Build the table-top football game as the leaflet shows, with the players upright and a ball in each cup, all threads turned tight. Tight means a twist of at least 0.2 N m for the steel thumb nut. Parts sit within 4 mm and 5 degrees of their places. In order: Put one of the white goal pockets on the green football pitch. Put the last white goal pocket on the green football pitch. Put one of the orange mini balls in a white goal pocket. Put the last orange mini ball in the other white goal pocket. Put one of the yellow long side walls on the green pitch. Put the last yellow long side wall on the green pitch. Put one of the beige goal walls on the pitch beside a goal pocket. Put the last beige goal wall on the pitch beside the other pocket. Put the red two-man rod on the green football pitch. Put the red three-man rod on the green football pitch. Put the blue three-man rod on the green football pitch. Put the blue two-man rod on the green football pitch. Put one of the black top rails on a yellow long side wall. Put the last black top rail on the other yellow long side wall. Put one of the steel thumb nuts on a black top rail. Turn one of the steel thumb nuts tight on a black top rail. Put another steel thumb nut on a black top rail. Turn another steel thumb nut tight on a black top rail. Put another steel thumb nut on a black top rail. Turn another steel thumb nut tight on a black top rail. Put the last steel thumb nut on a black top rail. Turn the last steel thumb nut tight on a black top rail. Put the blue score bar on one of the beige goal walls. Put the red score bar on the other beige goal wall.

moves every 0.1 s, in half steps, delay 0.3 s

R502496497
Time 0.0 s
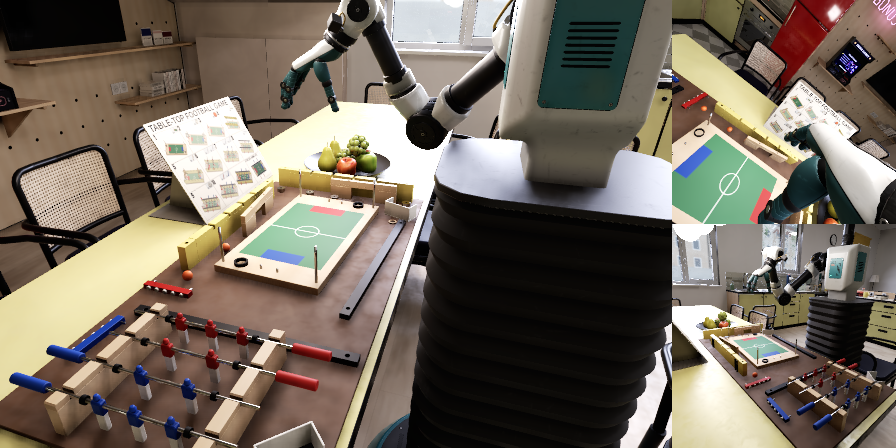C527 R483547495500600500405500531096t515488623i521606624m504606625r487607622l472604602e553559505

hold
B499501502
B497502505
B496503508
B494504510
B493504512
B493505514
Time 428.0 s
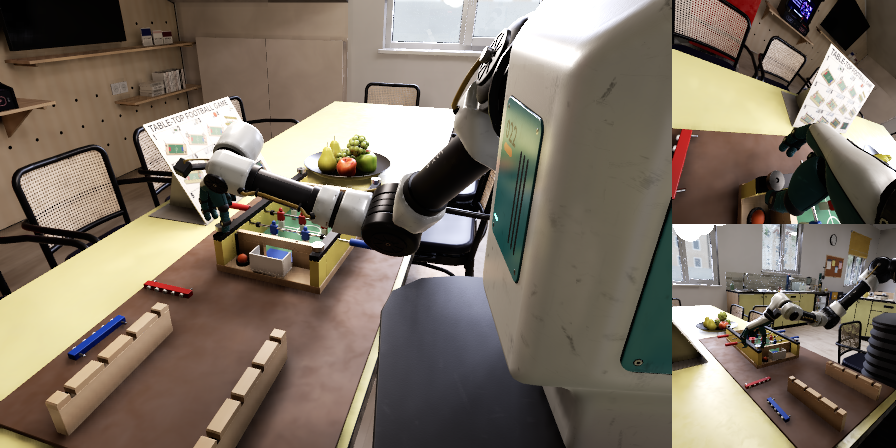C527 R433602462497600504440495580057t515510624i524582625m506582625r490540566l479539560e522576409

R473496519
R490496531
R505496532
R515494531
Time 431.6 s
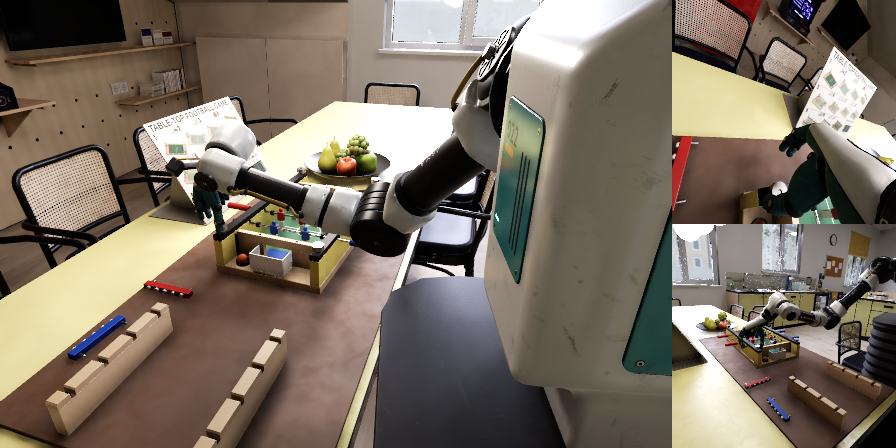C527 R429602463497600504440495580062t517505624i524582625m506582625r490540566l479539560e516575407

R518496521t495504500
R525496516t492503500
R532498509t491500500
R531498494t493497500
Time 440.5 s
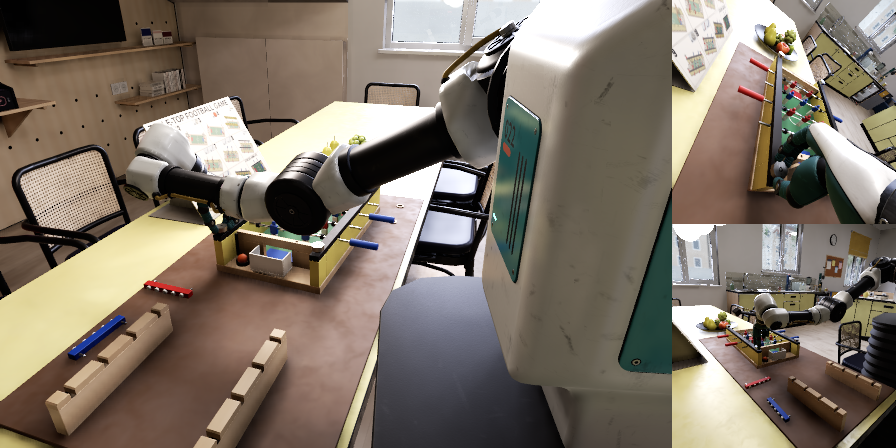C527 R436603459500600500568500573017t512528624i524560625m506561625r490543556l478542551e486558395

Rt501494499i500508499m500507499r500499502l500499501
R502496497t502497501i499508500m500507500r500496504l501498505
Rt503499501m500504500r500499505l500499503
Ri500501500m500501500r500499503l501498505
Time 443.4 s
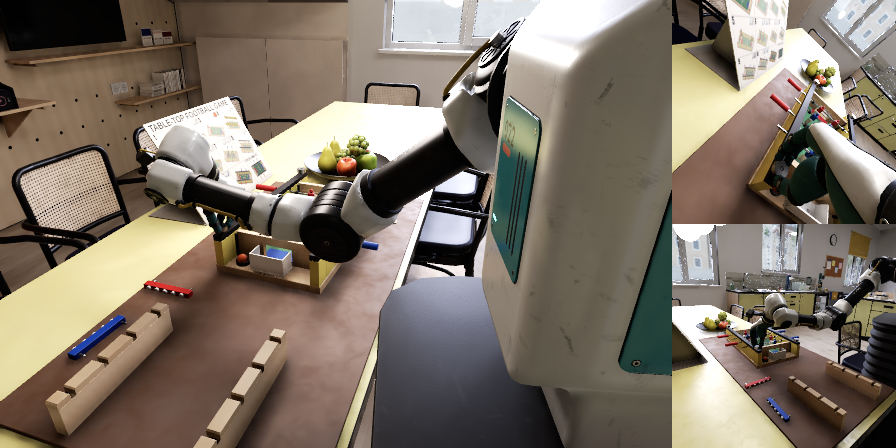C527 R435603459500600500533500594015t511532623i524561625m506563625r490540559l479539553e498570396

R506494497500542500500
R506494497501530498500
Rt513528488r500501499l500501499
hold
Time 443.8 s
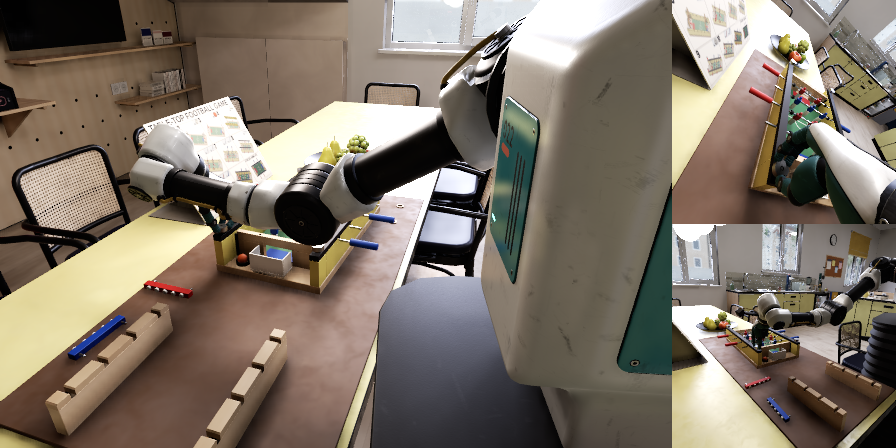C527 R435603459500600500561500579014t509533623i525561625m505563625r490541557l478541551e490563395

Rt514528488r500501499
hold
Rt512522492i497489496m500489495
Rt504508498i499496499m500496499
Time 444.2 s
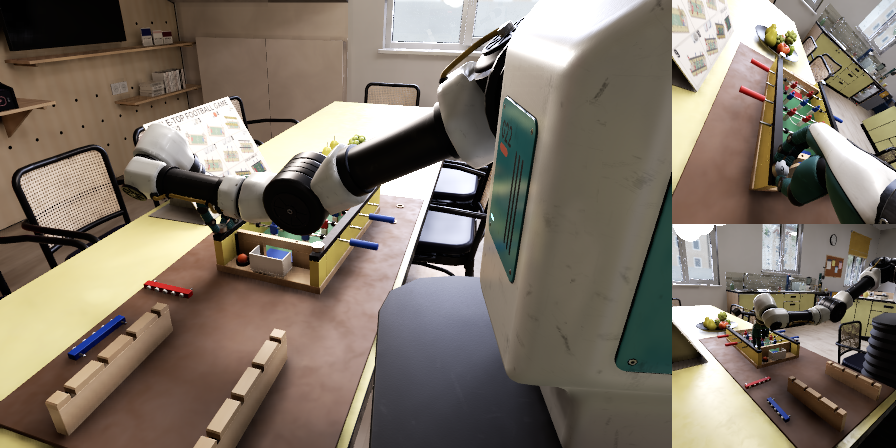C527 R435603459500600500568500574014t509533623i525561625m505563625r490542556l478542551e486558395

Rt499499500i500501500m500501500
Rt500497500i500503500m500503500
Rt500496500i500505500m500505500
Rt503493500i499507500m500506500r500497503l500498504
Rt504494500m501503500r500498506l500499503
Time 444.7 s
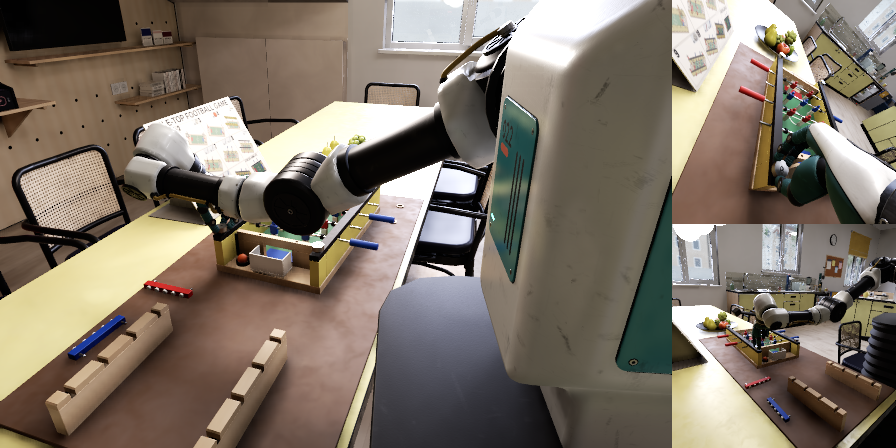C527 R435603459500600500568499574016t509531623i526562625m505564625r490543556l478542550e486558395

Rt504497501i499503500r500499505l501498506
R501496498499496502500t503499501r500500503l501499502
R501496498499476502500i499500500r500500502l500500502
R502494497500454500500r500500502l500500502
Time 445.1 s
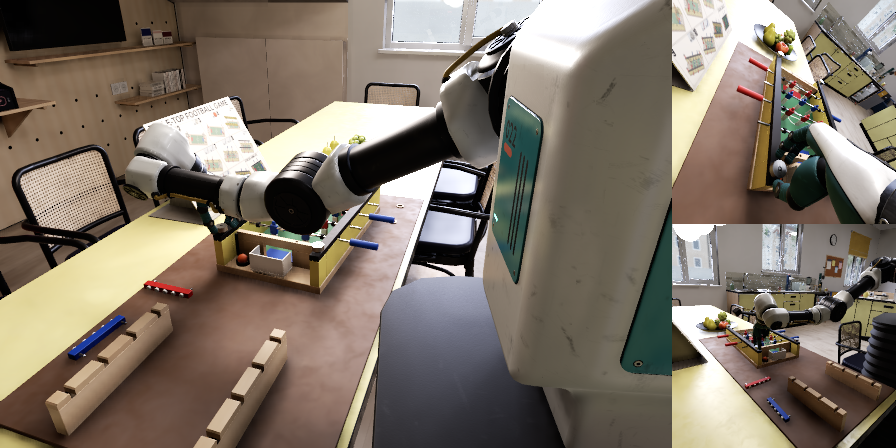C527 R436603459501600500568499573030t512524623i525569625m506569625r490540559l478540553e486558395

R503496495500432500500r500500502
R502496497500422500500r500500502
R503498499500424500500r500500502l500500502
R503496499502436501500t500506500i500496500m500496500r500500502l501500502
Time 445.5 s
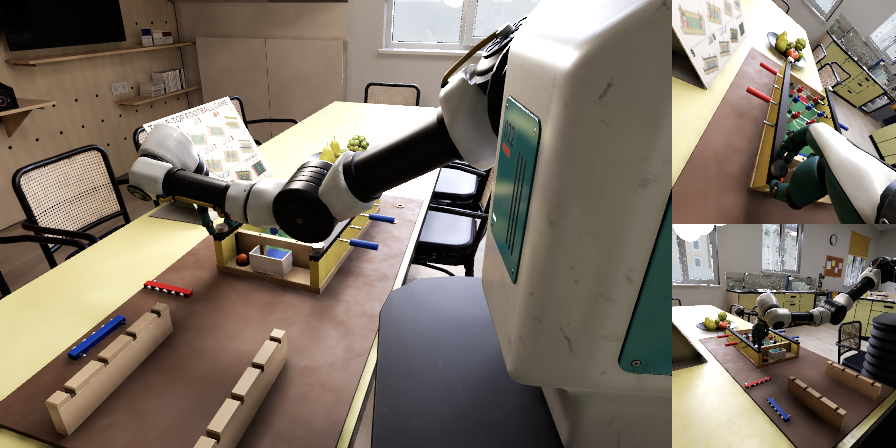C527 R436603459500600500556500583031t514523624i524570625m506569625r490540562l478540556e490563395

R503496499502462501500
Ri500496500m500496500r500500501
R501496498500498500500t500505500i500496500m500496500
Rt501500500i500496500m500496500
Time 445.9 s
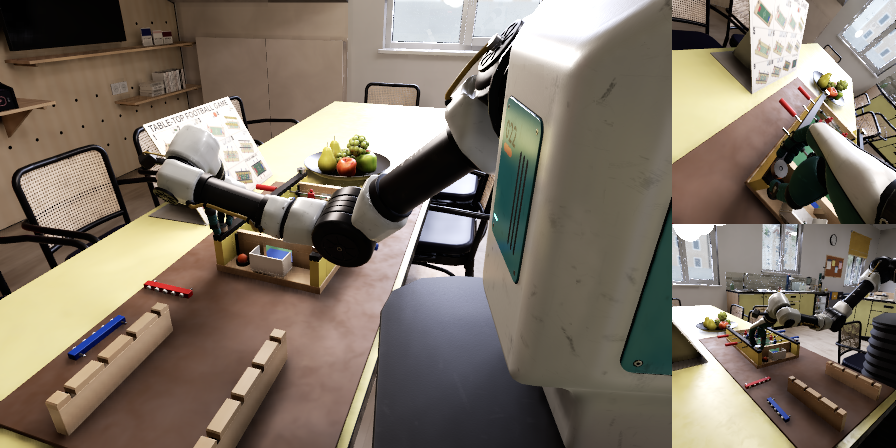C527 R436603459500600500509500600029t515524624i524569625m506568625r490540565l478539559e504574398

R501496498i500495500m500498500
Rt501508498i499498499m500498499
Rt502521493i499493497m500493496r500500497l500500498
Rt502526491i498491497m499491496
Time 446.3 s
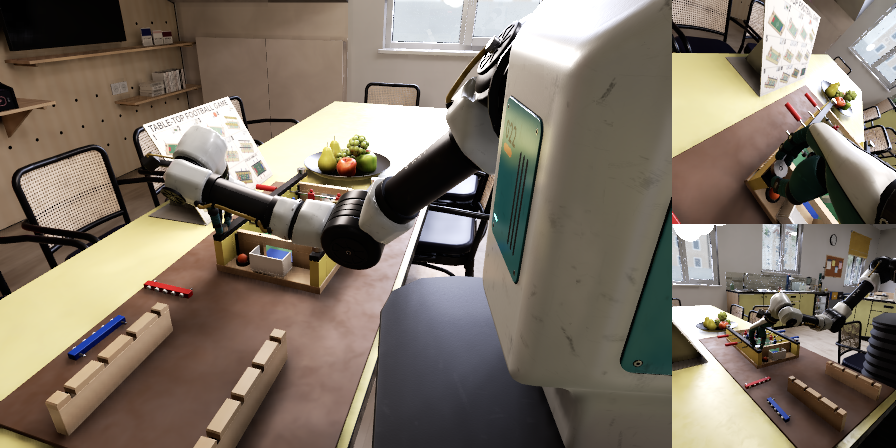C527 R436603459500600500502500600020t514529625i524564625m506564625r490540566l479539560e506575399

Rt503523492i499490497r500500497l501500497
R501496498500502500500m499490496r500500497
R503496499500514500500t504523492i498489496r500500497l501500498
R503496499500526500500r500500497l500500498
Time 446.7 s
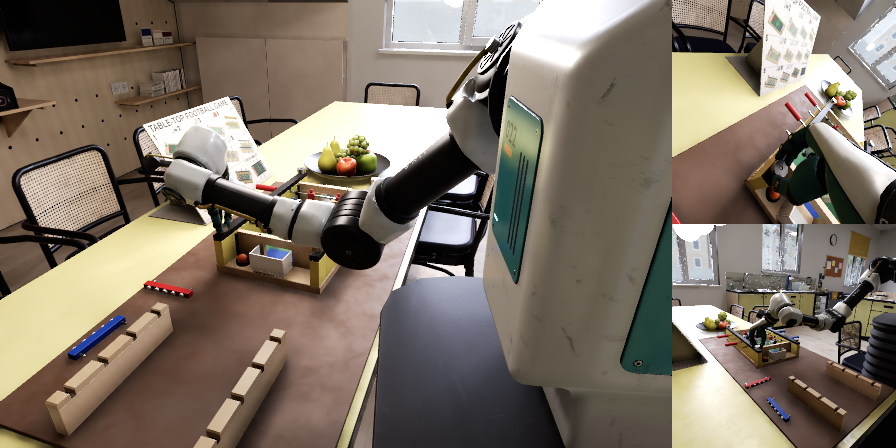C527 R436603459500600500502500600017t514531624i524564625m506563624r490540563l479540558e506575398

R501496498500538500500t505525490i498488496m500489495r500500497l500500498
R501496498500544500500t507529489i498487496m500487495l500500498
R503494499500546500500t508531487i498487495m500486494r500501497l500501498
R504494497500548500500m499485493l500501498
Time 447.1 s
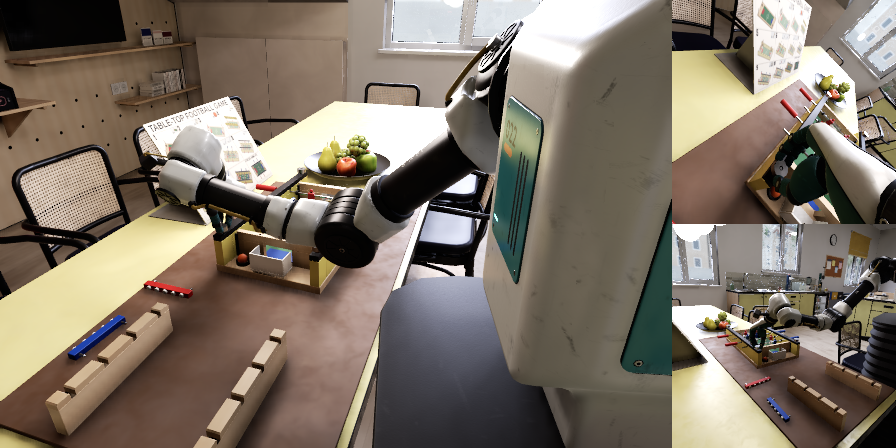C527 R436603459500600500514500599016t512531624i523563625m506563624r490540560l479540555e503574398

R504496497500548500500t509531487i498488496m499484493l500501498
R506496497500548500500r499501499
R506494497500544500500
R506494497501536498500
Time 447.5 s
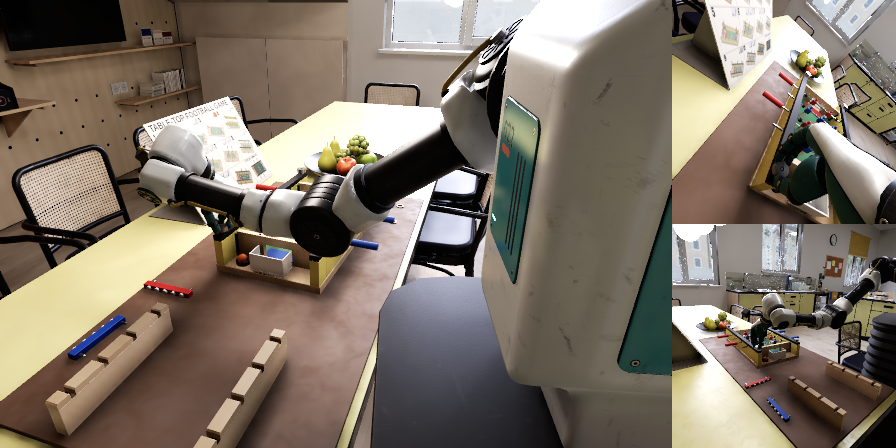C527 R435603459500600500545500590015t512532624i524561624m506564625r490541557l479541552e495568396

R506494497501522498500t512529488r500502499l500501499
hold
Rt515529487i496488495
hold
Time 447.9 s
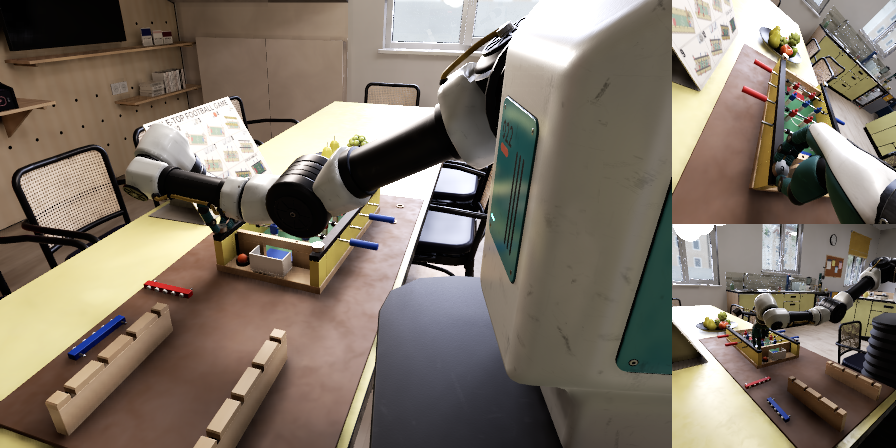C527 R435603459500600500567500574014t508533623i525560624m506564625r490542557l478541551e487559395

hold
Rt508515496i498494498m500491497
Rt499500500i500499500m500499500
Rt499498500i500502500m500502500
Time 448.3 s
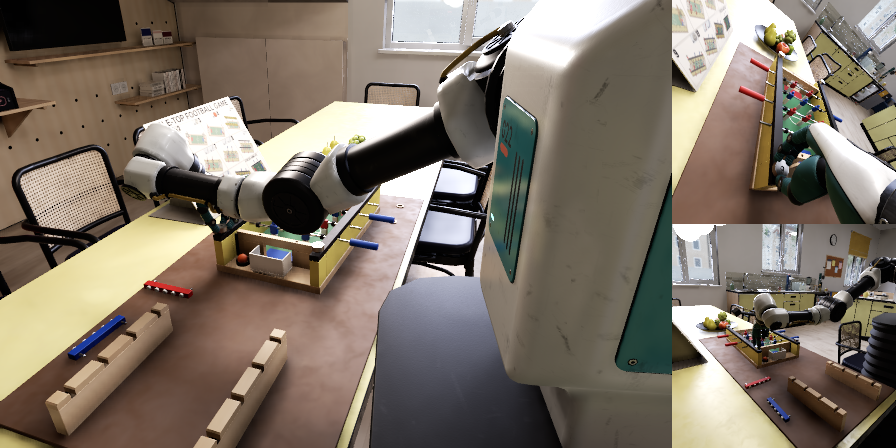C527 R435603459500600500568500573014t509533623i525561624m506564625r490543556l478542551e486558395

R506496497t500496500i500504500m500504500
Rt502490500i500509500m500510500r500499502l500499501
Rt504490500i499510500m500506500r500496504l501498505
Rt505493500i499506500r500499505l500499504
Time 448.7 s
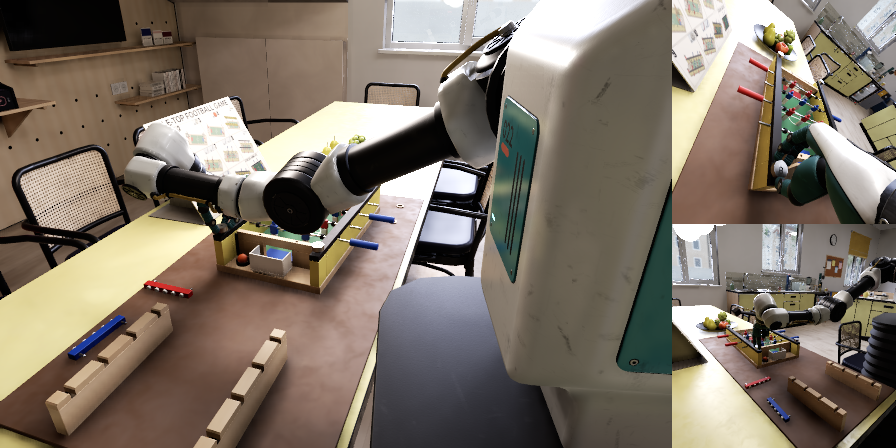C527 R436603459500600500568499573018t509530624i526563625m506564625r490543556l478542551e486558395

Rt504498500i498502500r500499503l501498504
R501488498r500501504l501499504
R502474497t501501501l501499504
R502464497r500501503
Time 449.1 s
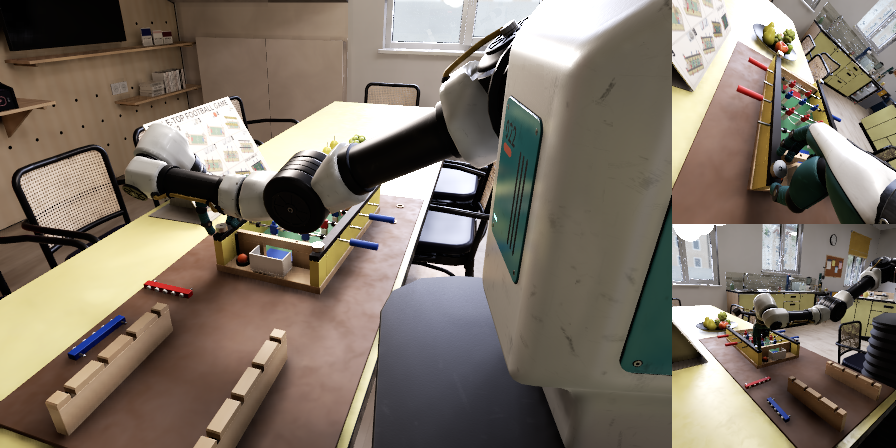C527 R436603459500600500569499573037t513520624i525572625m506572625r490541560l478540555e486558395

R504462497r500500502
R503470499l500500501
R503482499r500499501
Rr500499501
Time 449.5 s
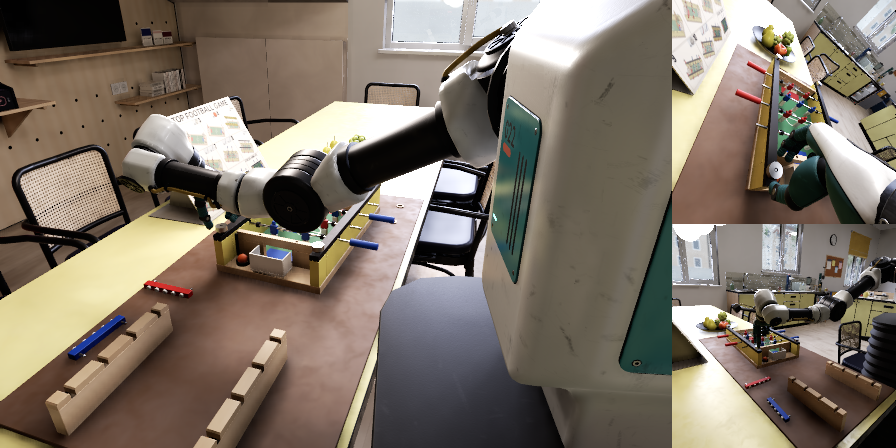C527 R436599459500600500569500573036t515521625i524572625m506572625r490541564l479539559e486557396

hold
hold
R497478489499494502500
R491466479499484502500
R475478459500466500500
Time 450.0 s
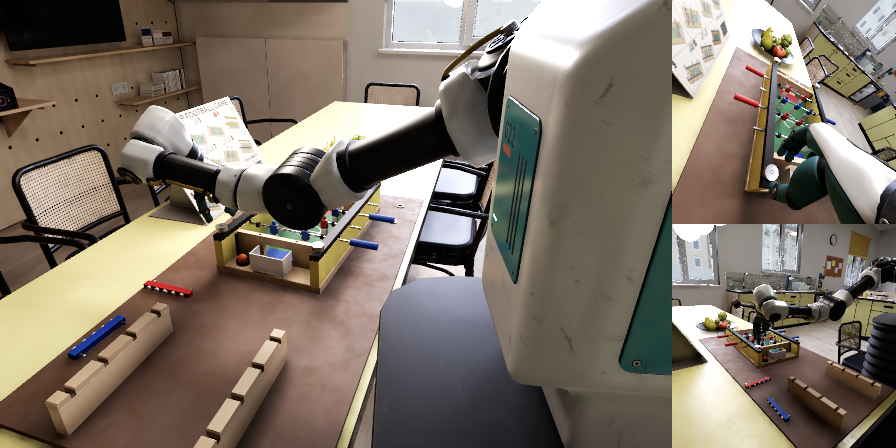C527 R436596459500600500569500573036t515521625i524572625m506572625r490540566l479539560e486557396

R460504439501450498500
R451522427500440500500
R449528426500436500500
R449530426500436500500
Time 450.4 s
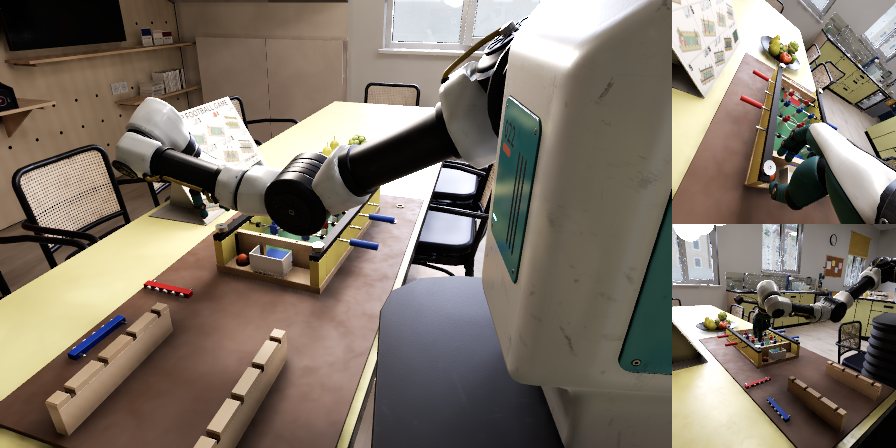C527 R433592455500600500559500580036t515521625i524572625m506572625r490540566l479539560e486559394

R449530426500436500500t500502500i500501501
R451528427501436503500t500501500i500499501m500499500
R451528427501436503500
R451528427499438502500i500498500
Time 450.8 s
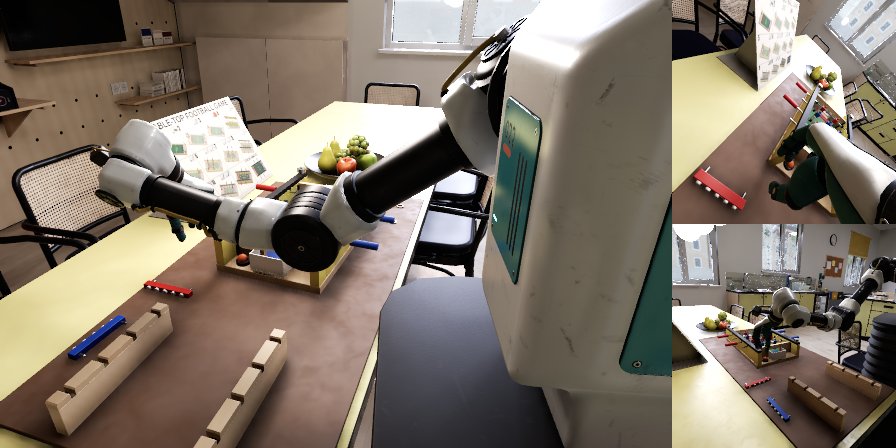C527 R423598441501600500520500598036t515521625i524572625m506572625r490540566l479539560e489569384

R449530426500436500500
R451528427500438500500
R451530427499438502500
R450528429499438502500
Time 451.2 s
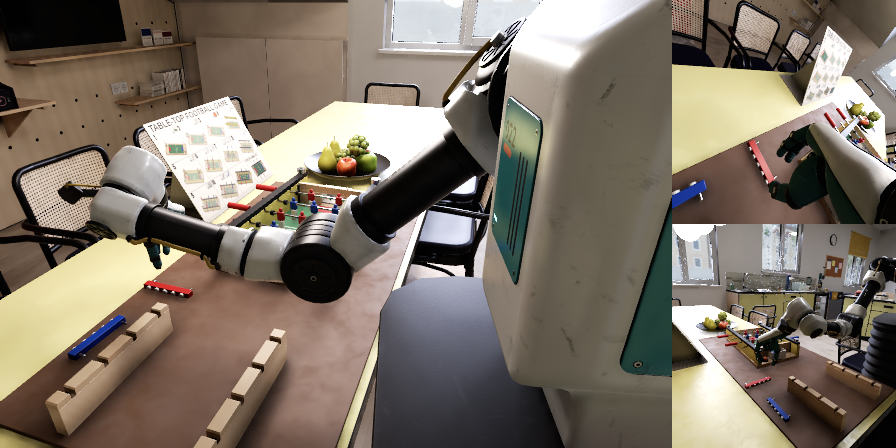C527 R412604426500600500475500597034t515522625i524571626m506571625r490540566l479539560e493574375

R451528427499436502500t500501500m500499500
R450528429499438502500
R454526431499440502500
R462520445500452500500
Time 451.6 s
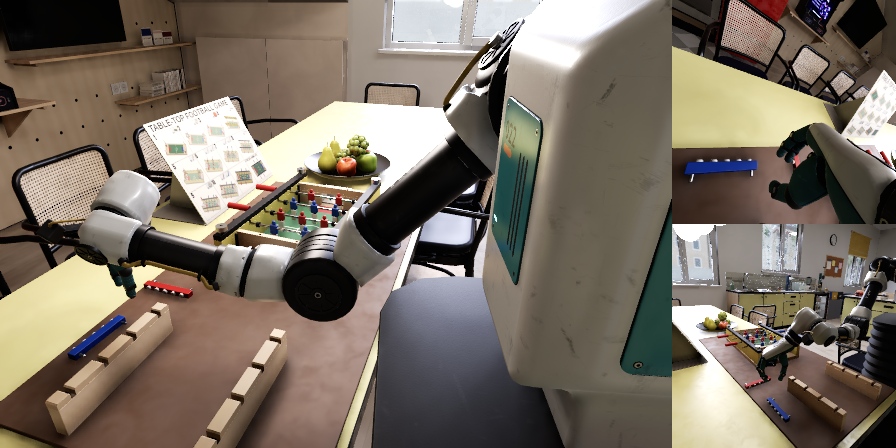C527 R402611411500600500436500576033t515522625i524571626m506571625r490540566l479539560e493576369

R472514459500464500500
R487506479499482502500
R496500491
hold
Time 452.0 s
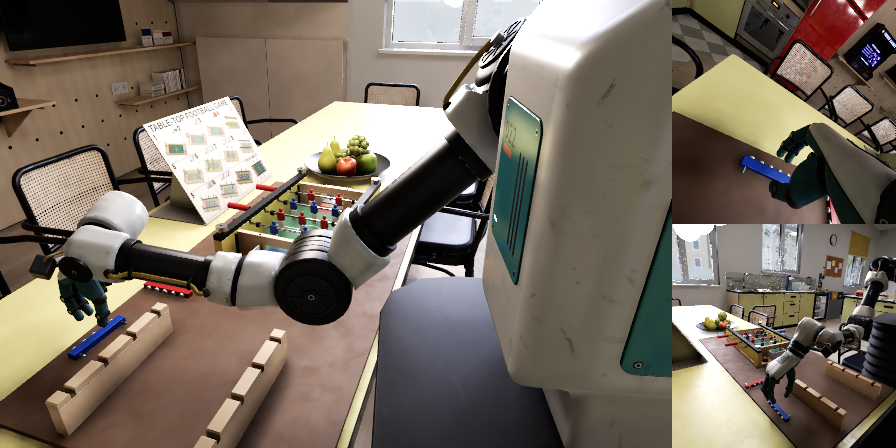C527 R392617398500600500410500544032t515523625i524571626m506570625r490540566l479539560e491574366

hold
hold
R503514499
R503530499502500501500
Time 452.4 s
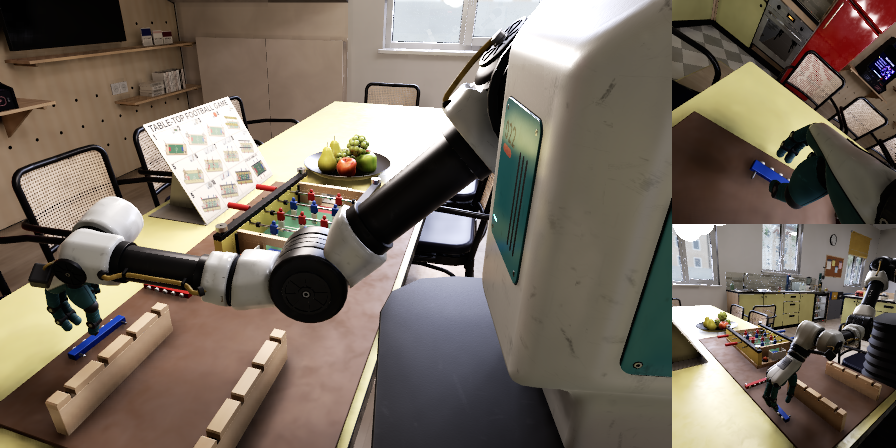C527 R390618396500600500407500537032t515523625i524571626m506570625r490540566l479539560e490573365

R504540497
R502534497
R502522497
hold
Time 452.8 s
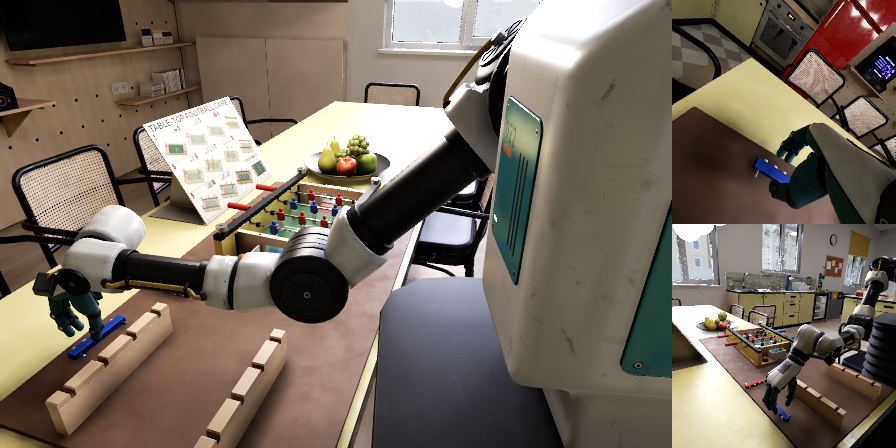C527 R390622396500600500407500537032t515523625i524571626m506570625r490540566l479539560e490574366

hold
Rt500506499i500493499m500495500
Rt500506500
Ri500494500m500495500
Rt500505500i500496500m500495500
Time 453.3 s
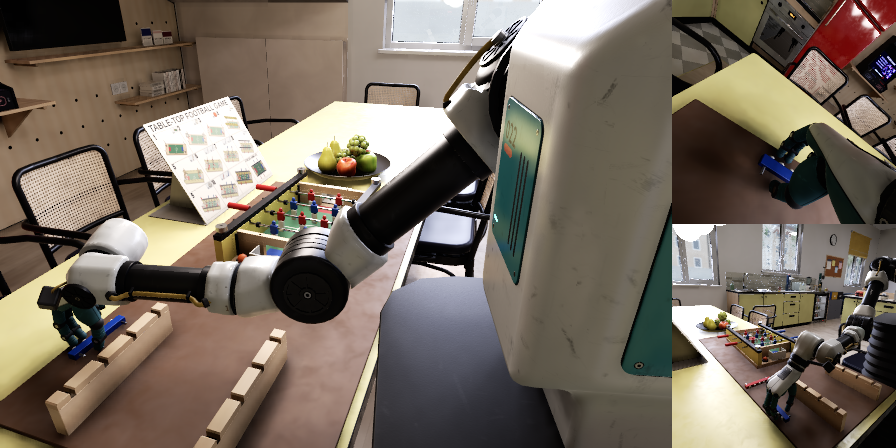C527 R390627396499600500407499537032t515523625i524571626m506570625r490540566l479539560e490574365

Rt500506499i500496500m500495500
Rt500507499i500495500m500495500
Ri500495500m500495500
Rt500506500i500495500m500495500
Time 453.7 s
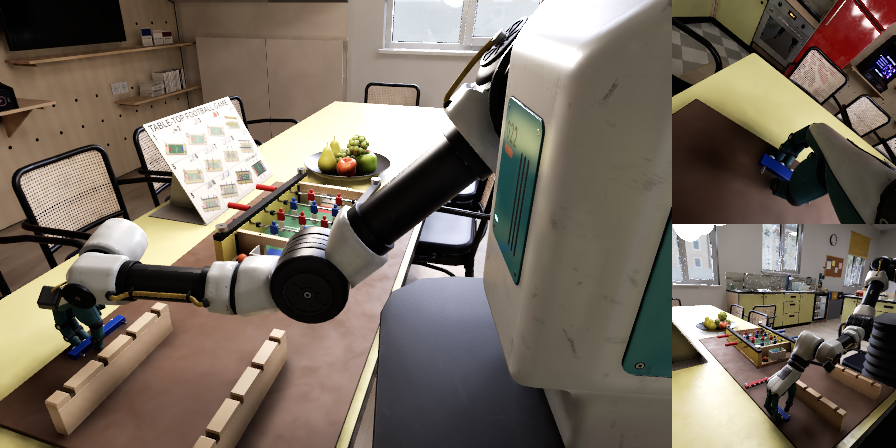C527 R390627395500600500407499537022t515527625i524564625m506564625r490540566l479539560e490574365

Rt501503499i500499499m500499499
Rt501507498i499498499m500498498r500500499l500500499
Rt501512496i499496498m500496497r500500497l501500497
Rm500496498
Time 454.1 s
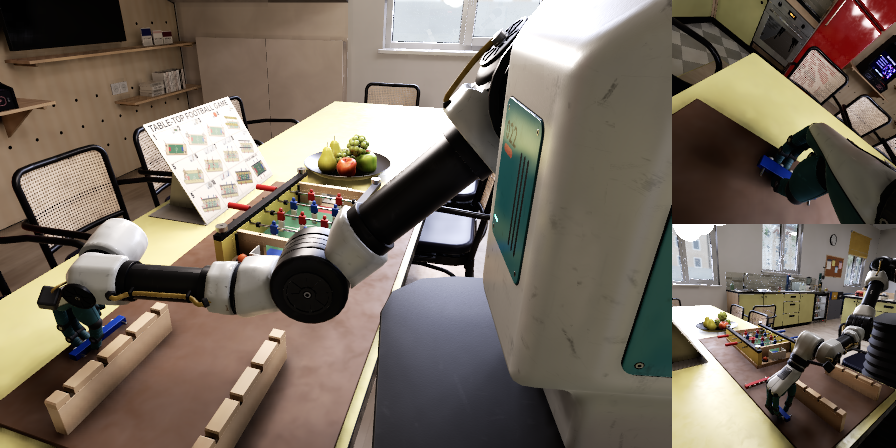C527 R390627396499600500407499537013t514530625i524558626m506559626r490540566l479539560e490574365

R501496498r500500497l501501497
R501484498i499495499m500496499r500500497l501500497
R501472498l500500498
R501464498t501509498m500495498r500500497l500500498
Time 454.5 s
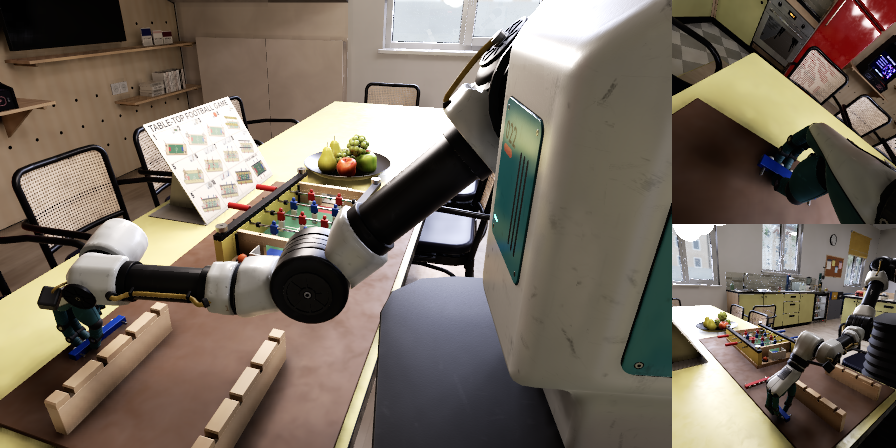C527 R390627396499600500407499537012t515532624i524559625m506559625r490540563l479539557e490574365

R503466499
R503476499r500501497l500501498
hold
R501496498
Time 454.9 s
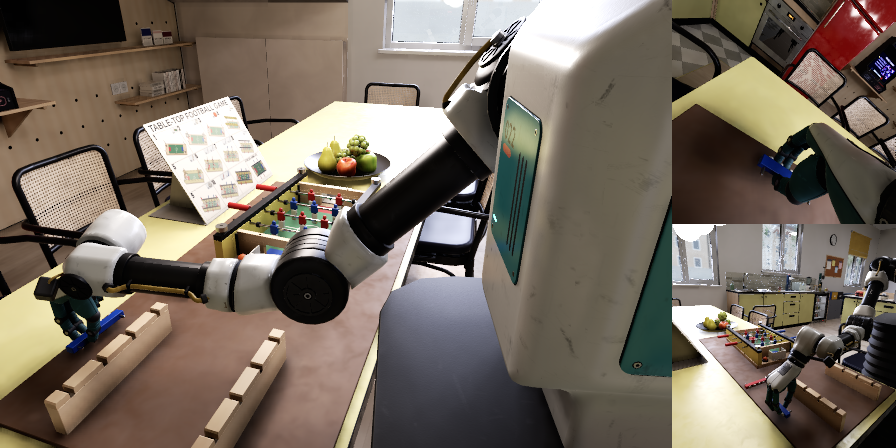C527 R390622396499600500407499537012t515532624i524559626m506559625r490540560l479539554e490574365

Ri499495498r499501499l500501499
hold
R504484497500506500500
R508464498502514501500r500501499l500501499
R516452495502530501500
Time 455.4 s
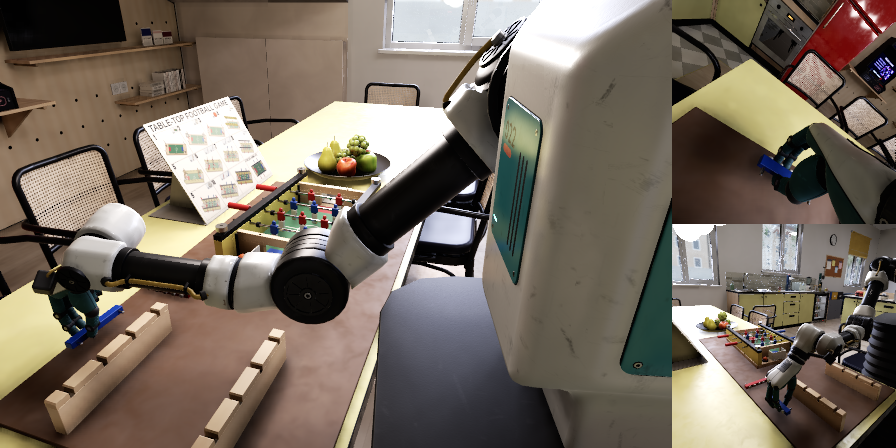C527 R390621396499600500407499537012t515532624i524559626m506559625r490541557l479541552e490574365

R527454497503548502500
R532462495503562502500
R536470497505568503500
R534472496505568503500
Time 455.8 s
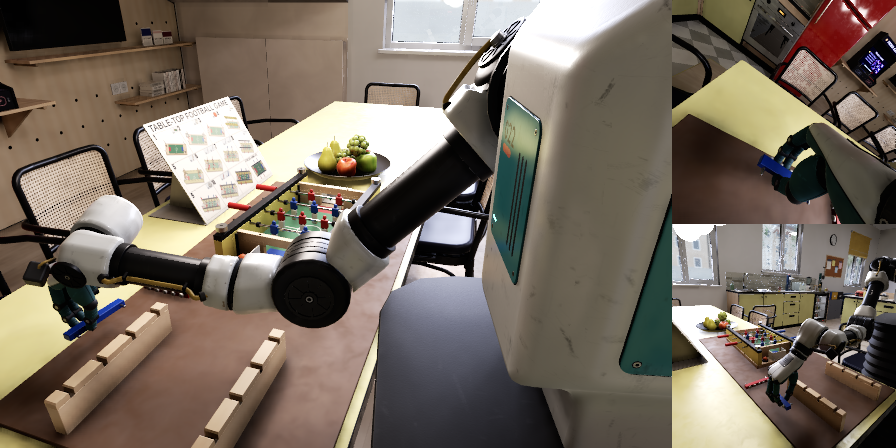C527 R391617396499600501410499543012t515532624i524559625m506559625r490542556l478542551e491575363

R536476497505568503500
R533474498505568503500
R533476498506568501500
R534474496504568500500
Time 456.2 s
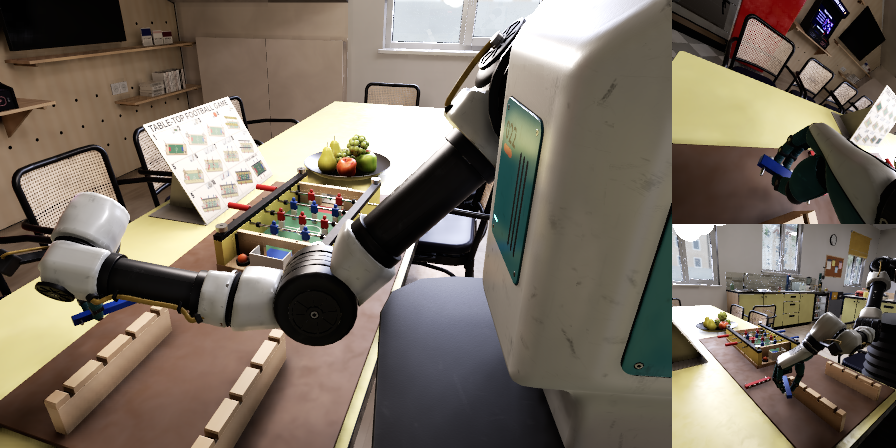C527 R398609395498600504441496580012t515532624i524559625m506559625r490542556l478542551e492575357

R534474496503568502500
R534478496503566502500
R533486498505566503500
R529502498503554502500
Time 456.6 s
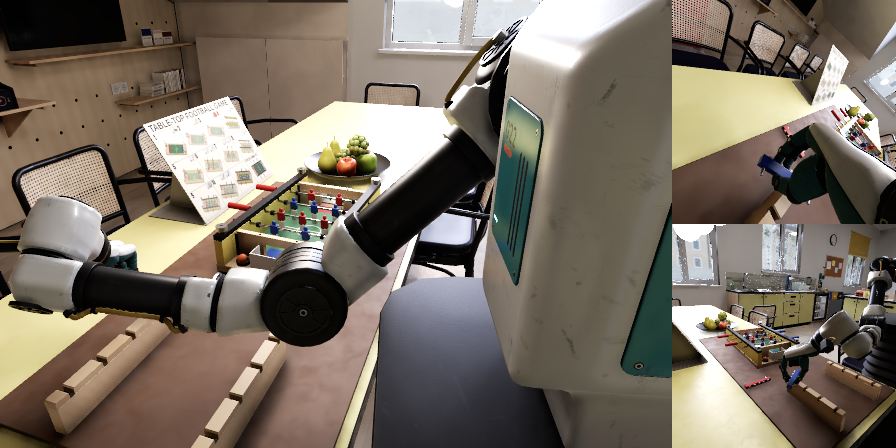C527 R405605395499600508485492598012t515532624i524559625m506559625r490542556l478542551e488571353

R517526498502532501500
R507532499
R503520499
R501502498500500500500
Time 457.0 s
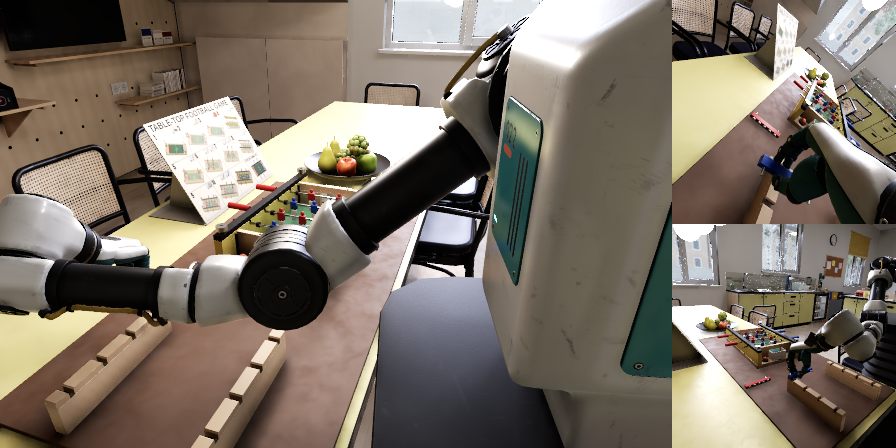C527 R411603395501599511529489595012t515532624i524559625m506559625r490542556l478542551e483565353

hold
hold
R502504497499500497500
R502510497
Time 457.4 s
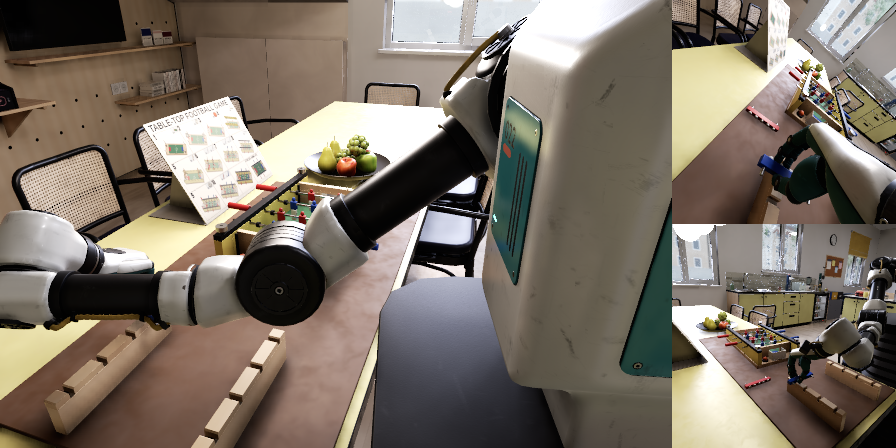C527 R412608396501599511533489594012t515532624i524559625m506559625r490542556l478542551e482565354

R501514498499500497500
R501512498t501507498i499496499m500496499r500501500
R501506498498498499500t500502500i500499500m500499500r500501500
Rt500499500i500501500m500501500r500499500
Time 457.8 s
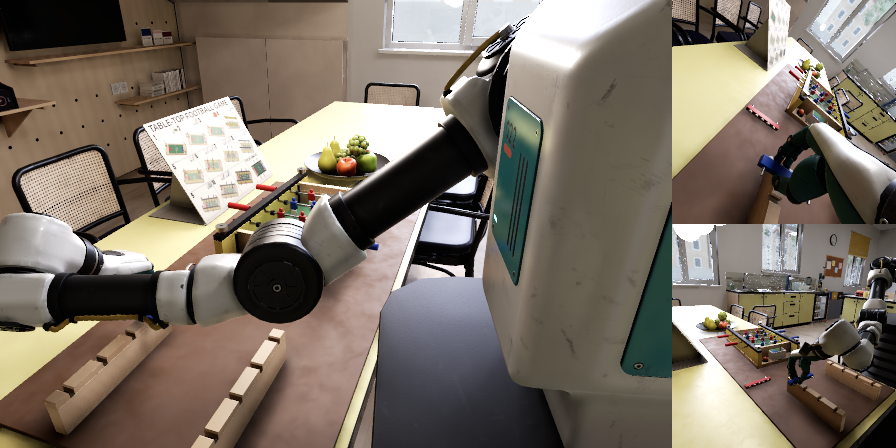C527 R412609395503599511533489594012t515532624i524559625m506559625r490542556l478542551e482564354

Rt500497500i500503500m500503500r500499500
Rt500495500i500505500m500505500
Rt500491500i500511500m500510500r500499504l500498504
Rt500495500i500508500l500499503
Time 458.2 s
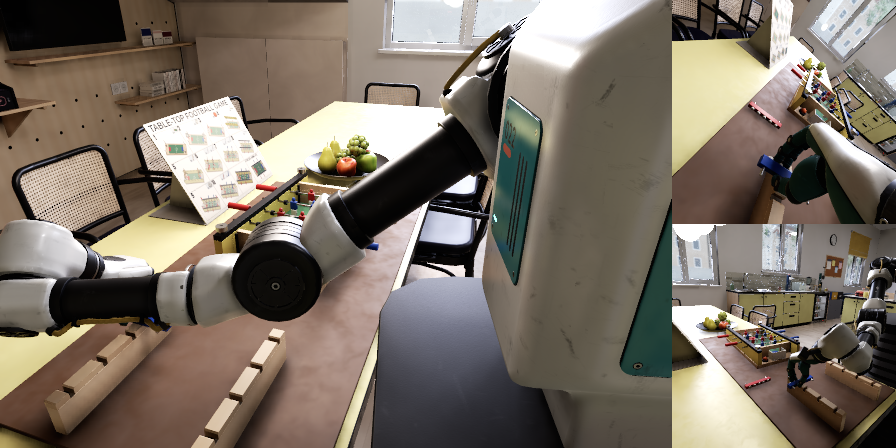C527 R412611395503599510533490594014t515530625i524559626m506560626r490543556l478542551e481564354

Rr500499507l501498505
Rl500500503
Rr500500504l500500503
R501494498r500500502l500500502
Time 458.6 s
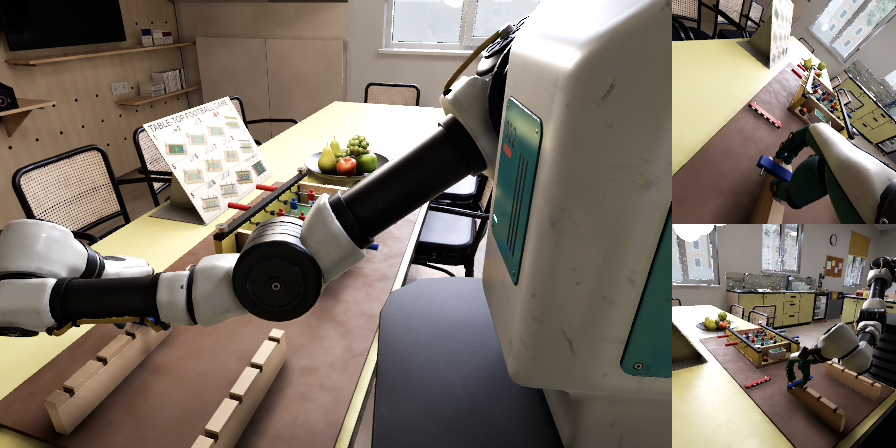C527 R412611395503599510532490594031t514523625i524569626m506569626r490541559l478541554e482564354

R501478498r500500502
R503458499
R504448497l501500501
R502452497
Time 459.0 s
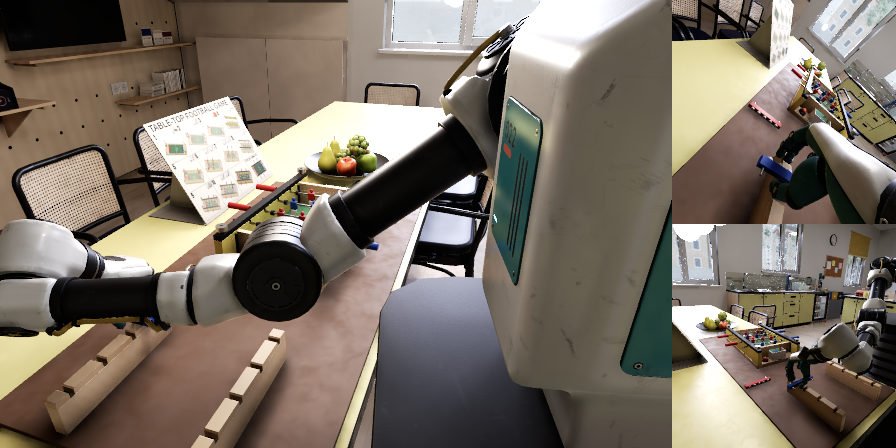C527 R412611395503599510532490594032t514523624i524570626m506571626r490541565l478540557e481564354

R502468497
Rl500499501
hold
hold
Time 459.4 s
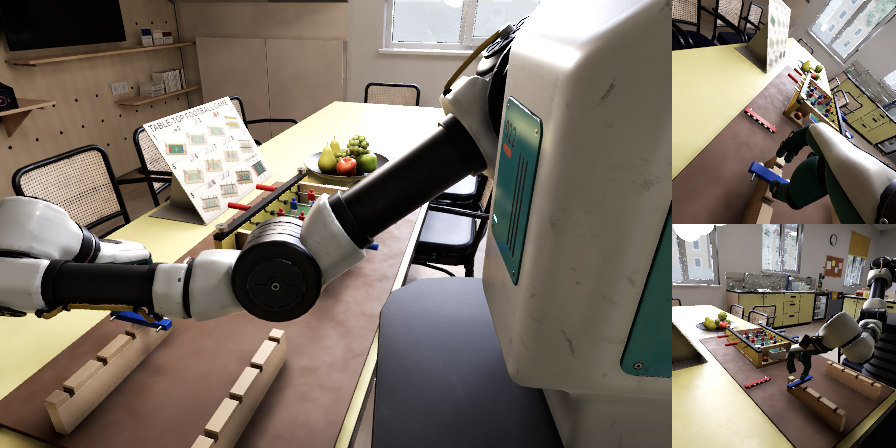C527 R412603395503599510532490594032t514523624i524570626m506571626r490540566l479540559e481564354

hold
Ri500501500
Rt500493501i500510500m500504500r500500501
Rt499474500i500530497m500520499r499501515l500499505
Rt499457493i498547488m499540493r496524541l499507530
Rt501455486i497542485m498546487r494564545l495541545
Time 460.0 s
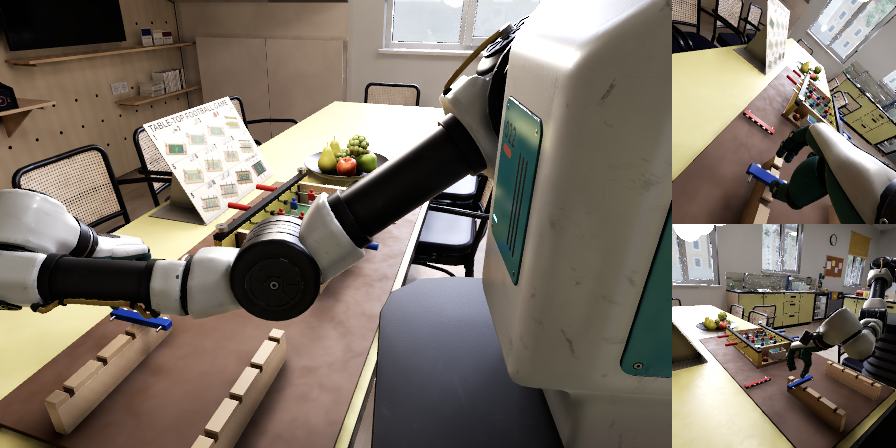C527 R412602395503599510532490594032t514523624i524570626m506571626r490540566l479539560e481563354

Rt499467484i497530485m498536486r497580523l489579523
Rt498482487r500565497l490575495
Rt501493493i500506495m499510493r503531489l497541482
Rt502497496r502513493l502511490
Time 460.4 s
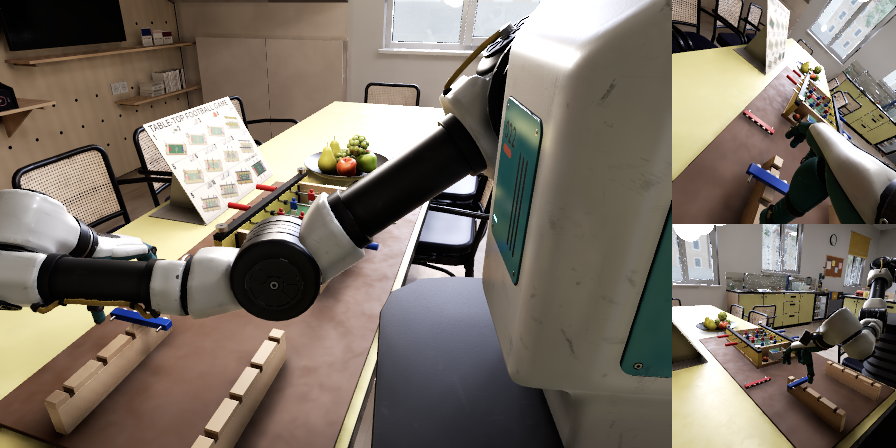C527 R412602395503599510532490594096t514482620i522615616m506609620r487564609l477547592e481563354

Rt502499499i500499500m500502499r501504498l501506493
R503498499497490505500i500500501
R505498498492478514500i500501500m500501500r500498502l500502498
R510498499488466521500t500503502i500498501m500499500
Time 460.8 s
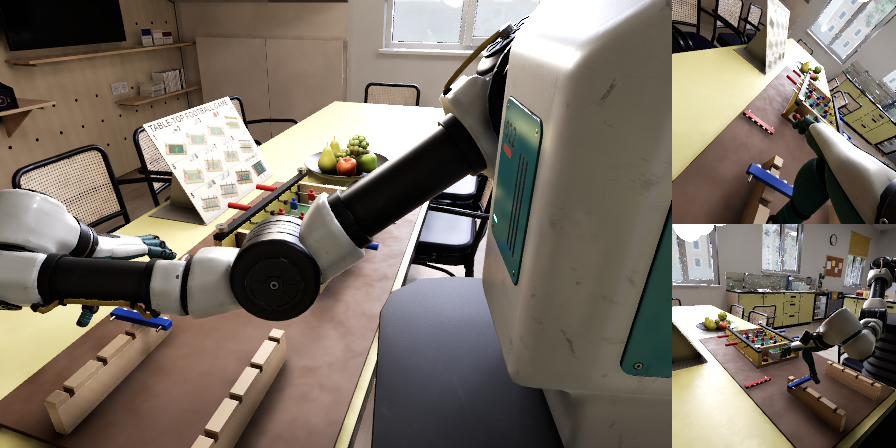C527 R412602395503599510532490594096t514465607i521629607m504630608r487629606l470620589e481563354

R513498498485458526500t500503503i500496503m500496503r500497502l501498503
R513500498484450530500t500502502i500498501m500498501
R512500500484448532500t500501501i500498502m500497503r500497503l501497503
R511498501484448532500i500501500m499500500r500498502
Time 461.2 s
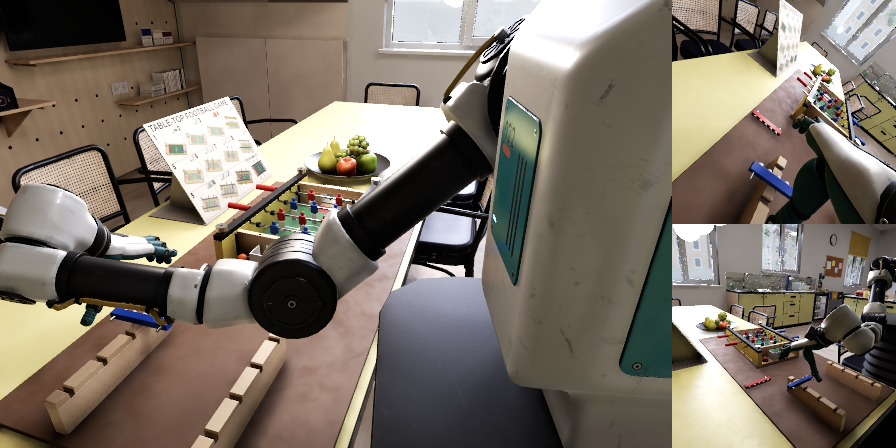C527 R412602395494600505520496598096t515465607i521629608m504630609r488629606l470624585e487571353

R511500501483448534500t500503502i500499501m500499501r500497503l501498503
R509500500482448533500t500504503i500496503m500496503
R509500500483448531500t500501501i500498501m500499501r500497502l501498503
R509500500483448531500t500499500i500498503m500497503
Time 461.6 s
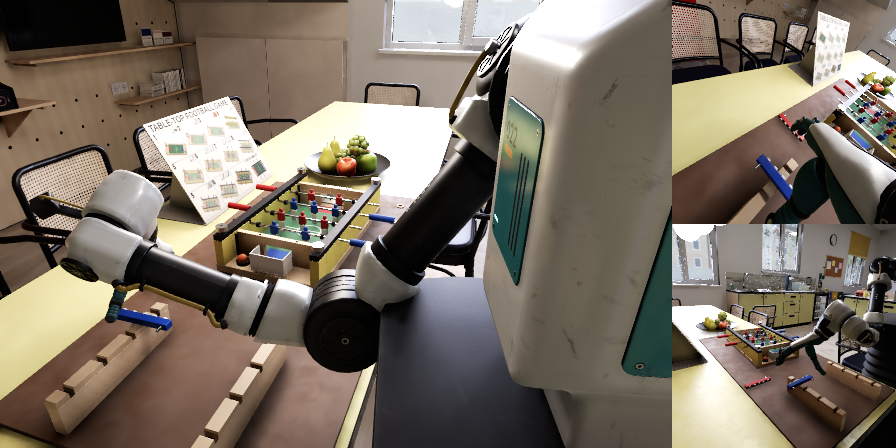C527 R414602395475596488484509598096t515467609i521626610m504627611r488626609l471621588e502583354

R509500500483450531500t500502502i500497503m500495504r500497502l500498502
R507500499483450531500t500503503i500495504m500495504
R506502501483450531500t500504502i500495503m500496503r500497503l500498502
R506504501481450531500t500503502r500498502
